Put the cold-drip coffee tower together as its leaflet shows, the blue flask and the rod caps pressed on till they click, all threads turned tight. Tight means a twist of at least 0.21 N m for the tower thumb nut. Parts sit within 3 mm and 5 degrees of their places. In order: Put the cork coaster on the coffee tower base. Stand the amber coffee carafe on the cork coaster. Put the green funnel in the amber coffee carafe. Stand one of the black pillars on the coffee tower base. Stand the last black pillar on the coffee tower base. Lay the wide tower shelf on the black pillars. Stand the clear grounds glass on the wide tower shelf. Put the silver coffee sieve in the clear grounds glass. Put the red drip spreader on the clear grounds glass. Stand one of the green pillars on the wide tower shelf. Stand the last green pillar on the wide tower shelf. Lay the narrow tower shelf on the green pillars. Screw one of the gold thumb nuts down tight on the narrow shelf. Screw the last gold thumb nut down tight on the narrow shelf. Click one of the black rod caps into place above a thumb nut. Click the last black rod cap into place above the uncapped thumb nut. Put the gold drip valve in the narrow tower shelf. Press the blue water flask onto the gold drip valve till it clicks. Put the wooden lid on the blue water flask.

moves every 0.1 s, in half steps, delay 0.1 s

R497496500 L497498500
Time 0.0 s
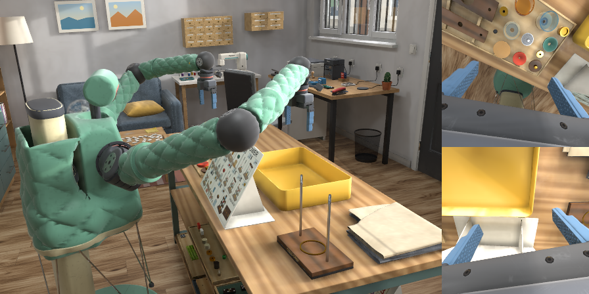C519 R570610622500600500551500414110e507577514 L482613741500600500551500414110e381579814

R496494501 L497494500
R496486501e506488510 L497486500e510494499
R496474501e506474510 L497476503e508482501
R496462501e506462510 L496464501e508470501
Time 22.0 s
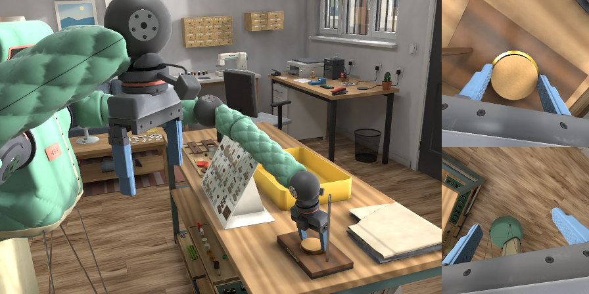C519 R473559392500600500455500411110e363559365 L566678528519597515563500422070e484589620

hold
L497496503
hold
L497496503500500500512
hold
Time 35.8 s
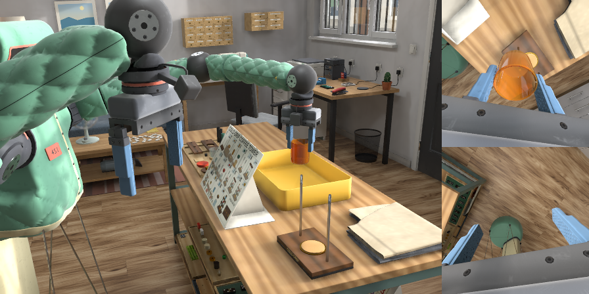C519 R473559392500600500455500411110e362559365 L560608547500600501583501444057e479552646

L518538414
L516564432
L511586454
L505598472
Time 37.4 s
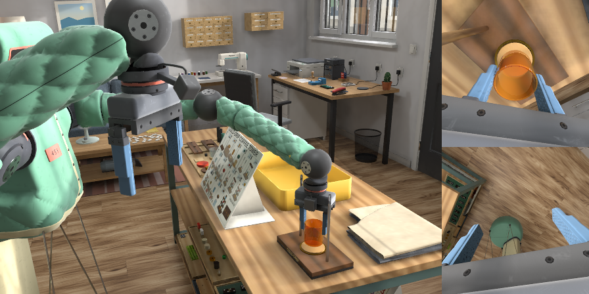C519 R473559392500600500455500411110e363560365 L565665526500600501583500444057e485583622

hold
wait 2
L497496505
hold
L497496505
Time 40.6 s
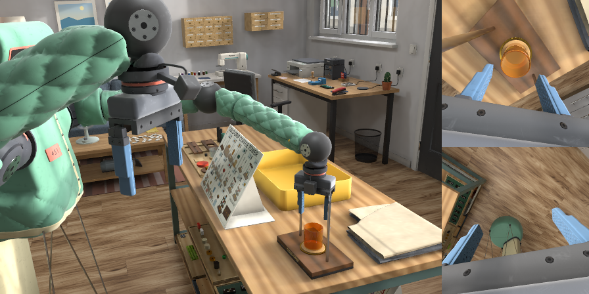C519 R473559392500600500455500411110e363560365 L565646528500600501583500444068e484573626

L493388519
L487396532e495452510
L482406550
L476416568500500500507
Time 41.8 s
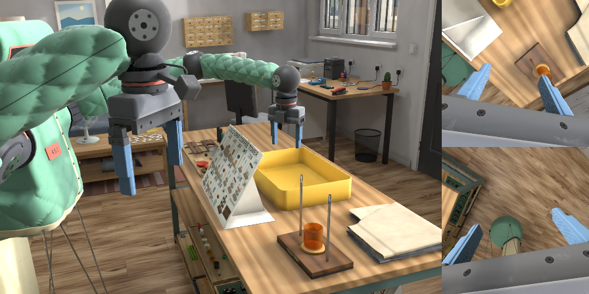C519 R473559392500600500455500411110e362559365 L549609576501600500579500438075e469552676

L464498606498506501500e463510576
L464500606498506501500
L464498609501506502500
L463496605501506502500
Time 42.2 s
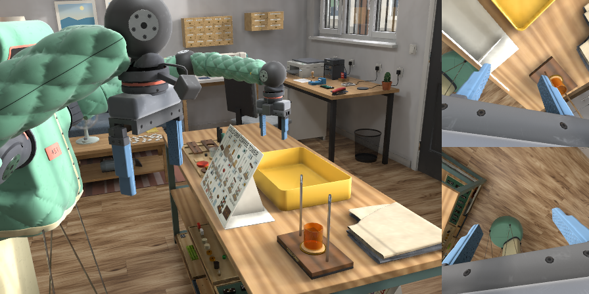C519 R473559393500600500455500411110e362559365 L541609599500600500576500435075e458554695

L463496605500506500500
L463498608500504500500e448512568
L464498606501504502500e448506560
L464496606501506502500
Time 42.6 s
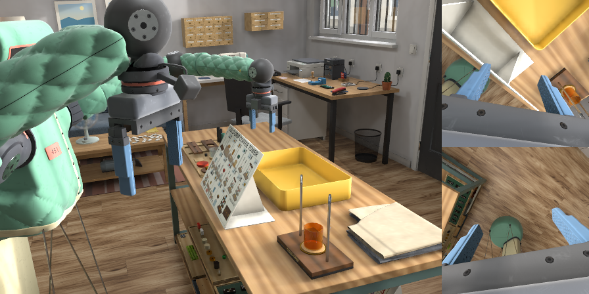C519 R473559393500600500455500411110e362559365 L534609621501600500573500432075e444556712

L463498605500506500500
L465498604500506500500
L465498604500506500500
L463498605498506501500e441514548
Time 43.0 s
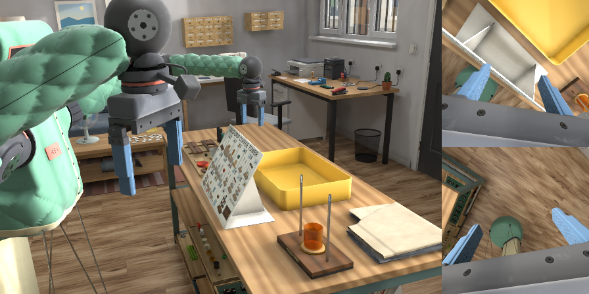C519 R473559392500600500455500411110e362559365 L526609644501600500570500429075e429560726

L464498606500506503500e438510545
L464496609501506502500
L464498606500506500500
L463500605500504500500
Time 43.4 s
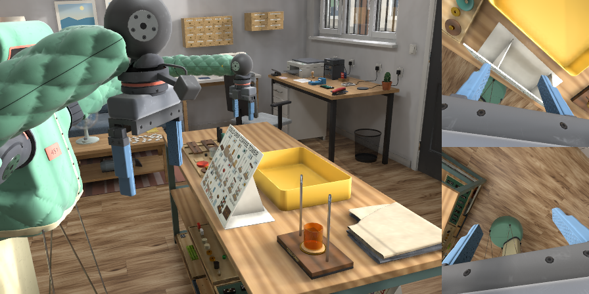C519 R473559392500600500455500411110e363560365 L519609666500600500567500425075e413563737

L463504608500504500500
L464506606500506500500e439516530
L466520599501506502500e445514525
L468538592501504502500
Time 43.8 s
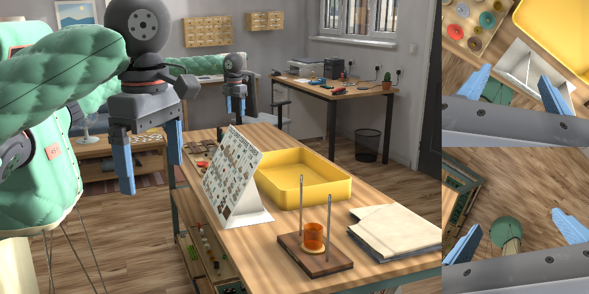C519 R473559393500600500455500411110e363559365 L511611689500600500564500423075e398568745

L474566569
L482590550
L487600537
L489600533
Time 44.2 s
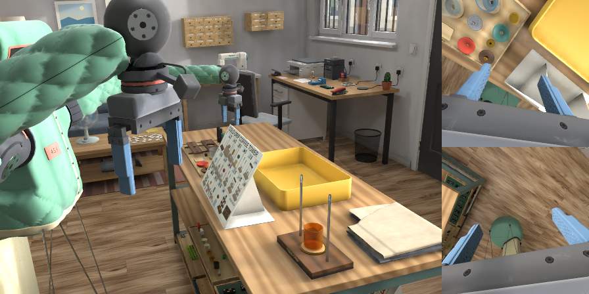C519 R473559393500600500455500411110e363559365 L507629701499600500563500422075e390574748

L487602532e494516502
L487602532
L487600532
L486598530
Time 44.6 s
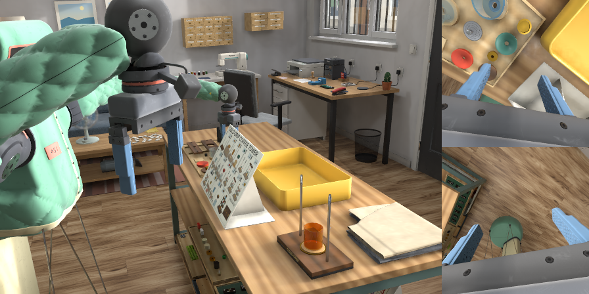C519 R473559393500600500455500411110e363559365 L505652708499600500563500422075e387579749

L486590527
L491574523
L493550516
L495530510
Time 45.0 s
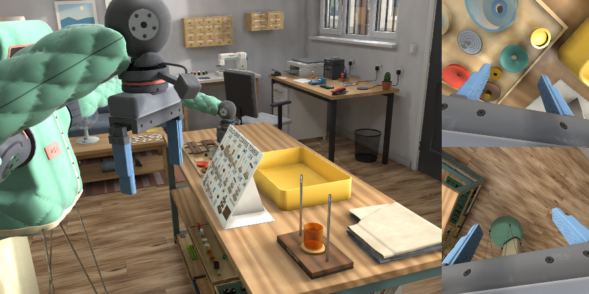C519 R473559393500600500455500411110e363559365 L503669713499600500563500422075e386582750

L495512504
hold
hold
hold
L500498500
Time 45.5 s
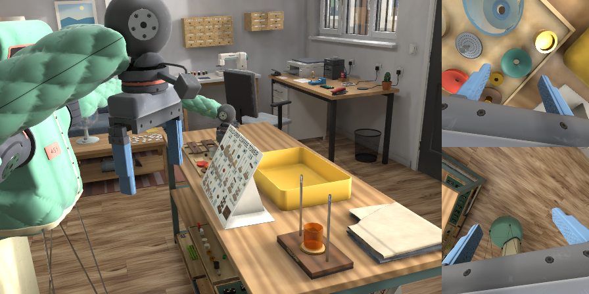C519 R473559393500600500455500411110e363559365 L503671714500600500563500422075e386583750

L500502500
L500518500
L500534500500502497500e520500496
L500542500
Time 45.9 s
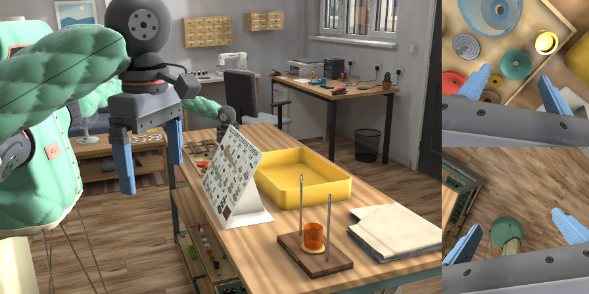C519 R473559393500600500455500411110e363559365 L503675713500600500563500422075e388583749

L498538501
L498530501
L498516501
L497506500
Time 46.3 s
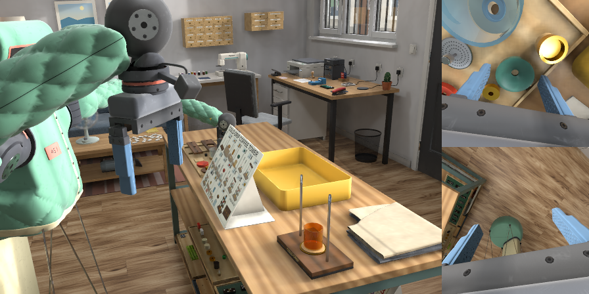C519 R473559393500600500455500411110e363559365 L504682714501600500562500422075e389584749

hold
hold
L500498500500500500460
L500498500500500500460
L497498500500500500460
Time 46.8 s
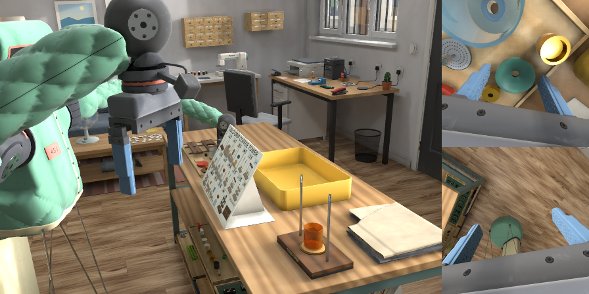C519 R473559393500600500455500411110e363559365 L504682714501600500562500422063e390584749

L497498500500500500460
L497498500500500500490
L497498500500500500490
L498488501500500500490
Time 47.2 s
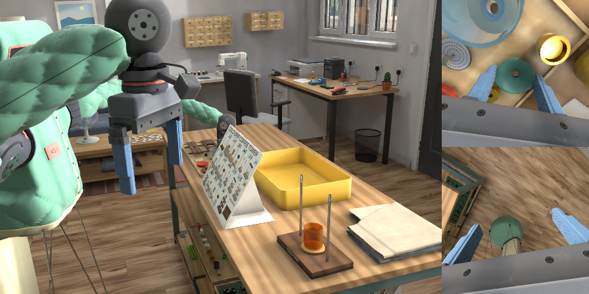C519 R473559393500600500455500411110e363559365 L504682713501600500562500422057e389584749

L498474501
L498468501
L497470500
L497478500
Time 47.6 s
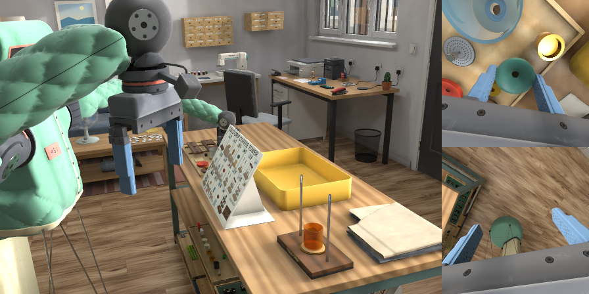C519 R473559393500600500455500411110e363559365 L504677713501600500562500422057e388583749

hold
L500496500
hold
hold
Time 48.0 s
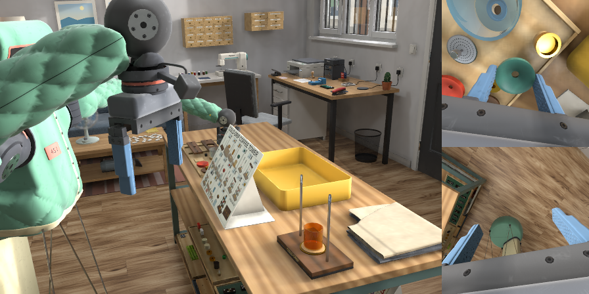C519 R473559393500600500455500411110e363559365 L504676713500600500562500422057e388583749

hold
hold
hold
L499498498
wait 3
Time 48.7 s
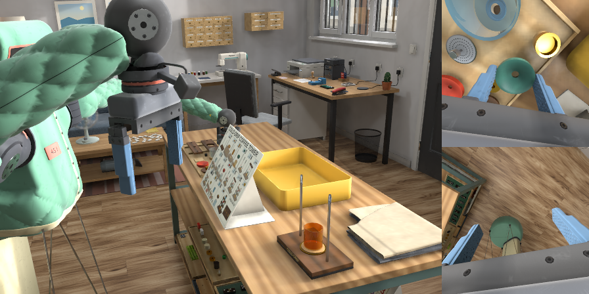C519 R473559393500600500455500411110e363559365 L504676713500600500562500422057e388583749

L499470498
L499440496
L502412487
L506398476e512480495
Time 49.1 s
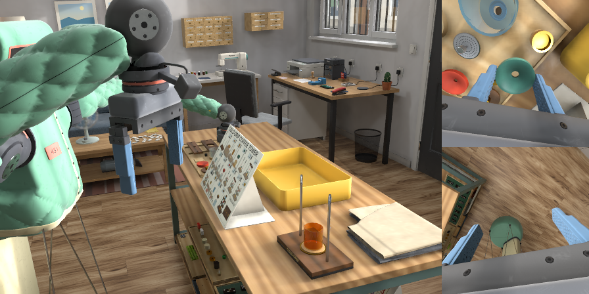C519 R473559393500600500455500411110e363559365 L504665712501600500562500422057e386582750

L508390469e516474494
L510388465
L510392468
L510392468
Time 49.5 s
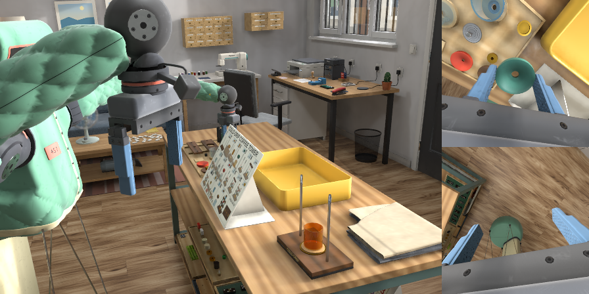C519 R473559393500600500455500411110e363559365 L507642705501600500562500422057e388577749

L508392469
L508392467e534470487
L509394461500498500500e541464484
L514398451500496500500
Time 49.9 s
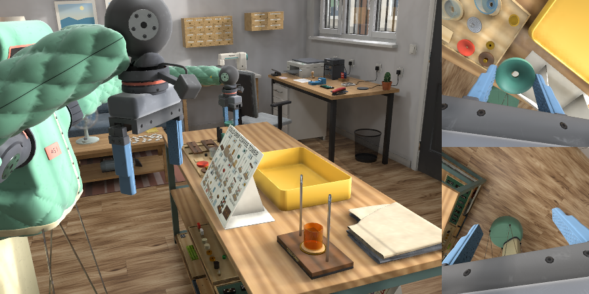C519 R473559393500600500455500411110e363559365 L509619698501600500563500422057e392571747

L523426431500496500500
L530456409500496500500
L531480398500494500500
L533490396500494500500e579474460
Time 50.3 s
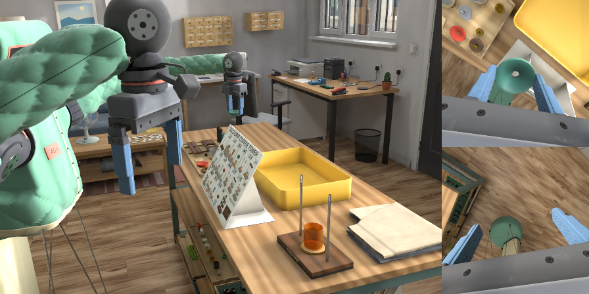C519 R473559393500600500455500411110e363559365 L515608679501600501566500425057e405566742

L531494395498494501500e582474454
L532494392499494498500e585478449
L531498395499494498500e585486446
L533498396499494498500e584484442
